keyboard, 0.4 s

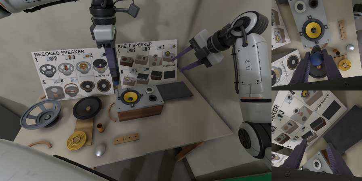R 215 286 461, -37 78 51, 62 62 -49, 57. L -87 246 352, 0 100 0, 8 0 -100, 33. Base. Head 18 46. Camera 536, 0 72 70, 100 0 0

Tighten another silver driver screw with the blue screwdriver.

L> e44 x32
